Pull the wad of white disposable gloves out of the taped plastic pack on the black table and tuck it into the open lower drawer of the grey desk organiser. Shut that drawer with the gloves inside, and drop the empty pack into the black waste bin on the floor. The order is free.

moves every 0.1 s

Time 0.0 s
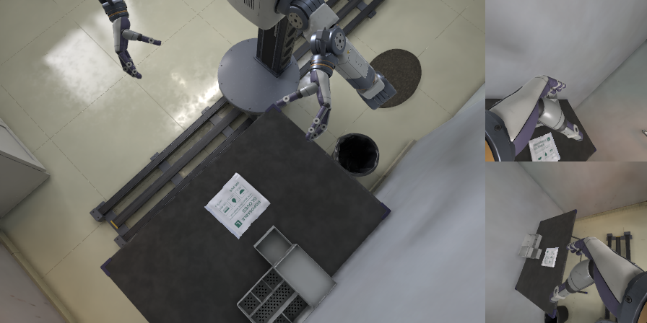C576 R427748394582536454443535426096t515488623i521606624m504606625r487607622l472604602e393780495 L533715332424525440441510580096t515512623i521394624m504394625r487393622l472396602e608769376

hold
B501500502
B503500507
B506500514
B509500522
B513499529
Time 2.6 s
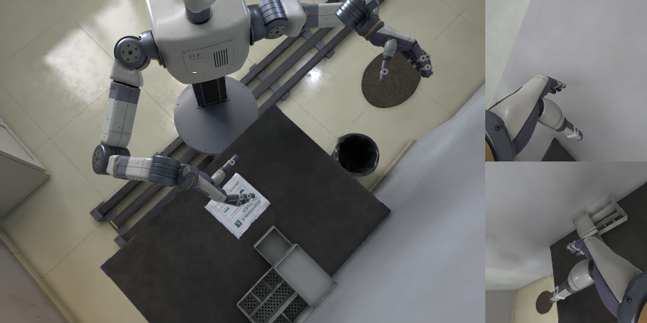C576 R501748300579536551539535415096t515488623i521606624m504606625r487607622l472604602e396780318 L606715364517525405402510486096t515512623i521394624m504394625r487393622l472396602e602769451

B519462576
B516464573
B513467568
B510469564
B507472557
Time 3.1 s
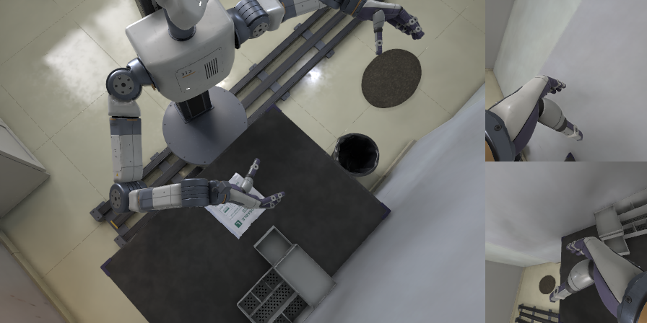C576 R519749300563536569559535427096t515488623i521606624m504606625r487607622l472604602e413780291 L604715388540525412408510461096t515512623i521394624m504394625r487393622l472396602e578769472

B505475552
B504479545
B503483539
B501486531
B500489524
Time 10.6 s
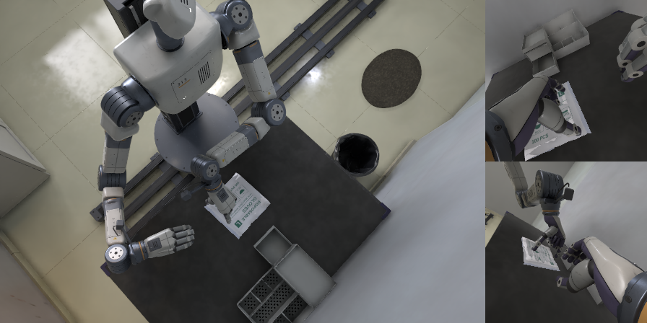C576 R449811266558579521574438527040t515519624i521574626m504574625r488575622l473577609e382820316 L478823285482597481427500568060t515504624i515402625m506456574r490460566l479461560e523801370

hold
hold
hold
L500511498e504497500
L500522496e507495500
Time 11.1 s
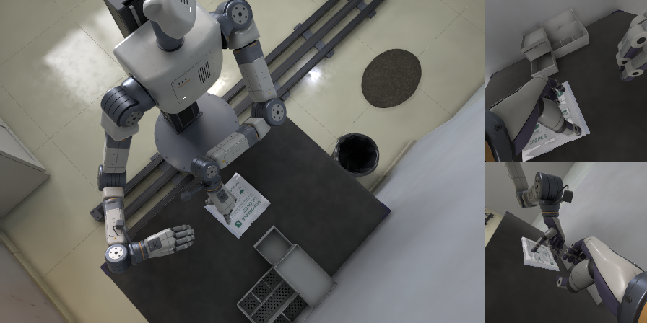C576 R449811267558579521574439527040t515519624i521574626m504574625r488575622l473577609e382820316 L478826285482597481427500568060t515504624i515402625m506456574r490460566l479461560e523800370

L500526496e508493499
L500522497e506493498
L500513498e504495499
hold
L500500500
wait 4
L501500501
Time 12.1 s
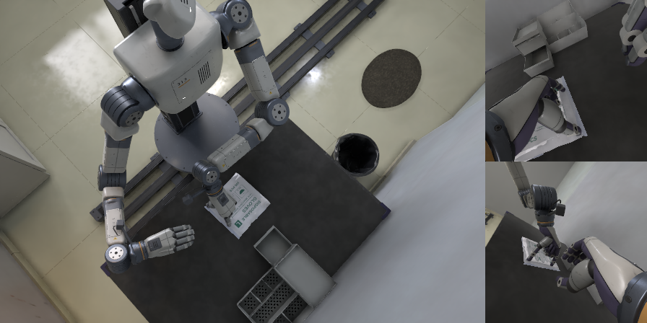C576 R449811266558579521574439527040t515519624i521574626m504574625r488575622l473577609e382820316 L478833284482597481427500568060t515504624i515402625m506456574r490460566l479461560e526798370

hold
hold
hold
hold
L499502500e502498499
L500504500e503495498
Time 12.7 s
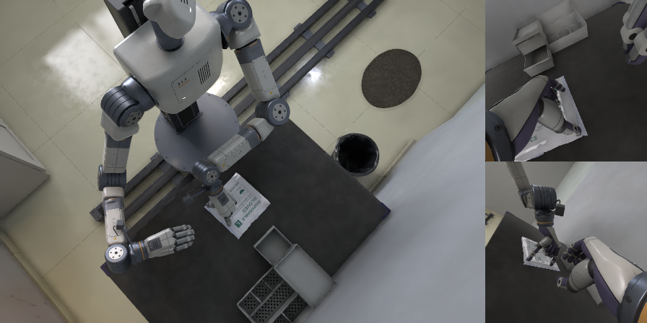C576 R449811267558579521574439527040t515519624i521574626m504574625r488575622l473577609e382820316 L478834284482597481427500568060t515504624i515402625m506456574r490460566l479461560e526797370

L500505500e504494498
L500505499e504494498
L500505500
L501504500
L500500500
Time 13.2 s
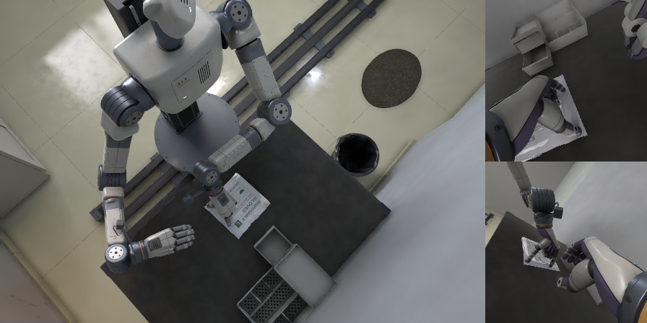C576 R449811267558579521574439527040t515519624i521574626m504574625r488575622l473577609e382820316 L478835284482597481427500568061t516505624i515403625m506456574r490460566l479461560e527795369

hold
hold
hold
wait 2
Lt500499500i500501500
L501501501t500495500i500505500
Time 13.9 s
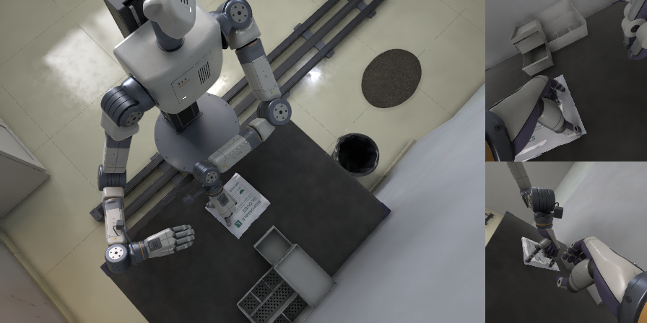C576 R449811266558579521574439527040t515519624i521574626m504574625r488575622l473577609e382820316 L478835284482597481427500568060t515504624i515403625m506456574r490460566l479461560e527795369

L502501502
L502501502t500495500i500505500
Lt499495500i500505500
Lt499494500i500505500
Lt499494500i500505500
Lt499494500i500505500
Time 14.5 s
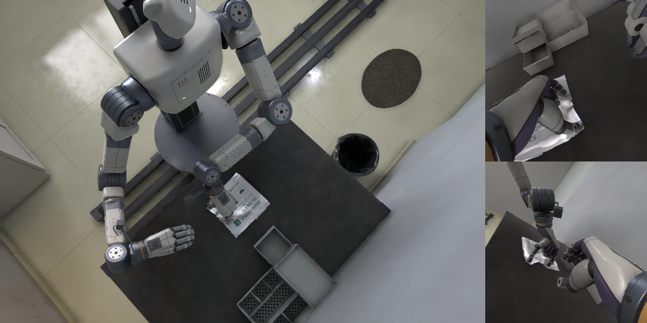C576 R449811267558579521574439527040t515519624i521574626m504574625r488575622l473577609e382820316 L478835284482597481427500568049t516497624i515411625m506456574r490460566l479461560e528796369

Lt499494500i500506500
Lt499494500i500506500
Lt500494500i500506500
Lt500494500i500506500
Lt500494500i500505500
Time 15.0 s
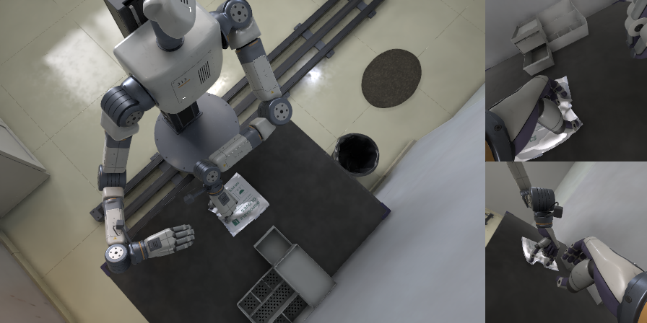C576 R449811267558579521574439527040t515519624i521574626m504574625r488575622l473577609e382820316 L478835284482597481427500568040t516492624i515418625m506456574r490460566l479461560e528795369

Lt499495500i500505500
Lt499500500i500505500
Li500505500
L500501500i500505500
Li500505500
Li500505500
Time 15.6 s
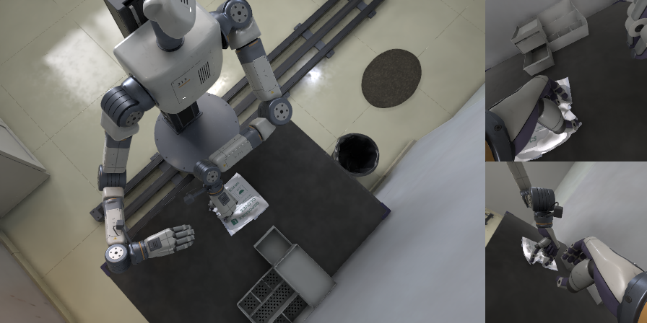C576 R449811267558579521574439527040t515519624i521574626m504574625r488575622l473577609e382820316 L478835284482597481427500568036t515491624i515425625m506456574r490460566l479461560e528795369

L500501500i500505500
L500500501i500505500
Li500505500
L500499500i500505500
L500499500i500505500
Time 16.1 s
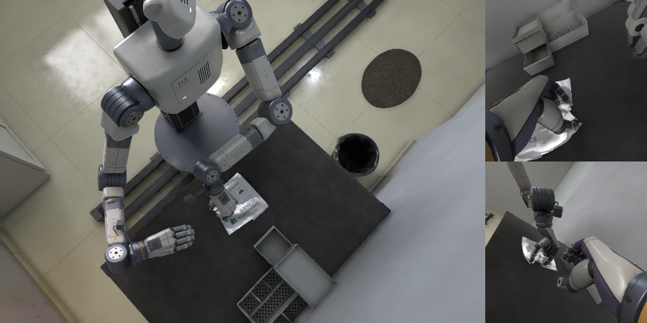C576 R449811266558579521574439527040t515519624i521574626m504574625r488575622l473577609e382820316 L478835284482597481427500568033t515492624i515431626m506456574r490460566l479461560e528795369

L500498500i500505500
Li500505500
L501499500i500505500
L501499500i500506500
Li500506500
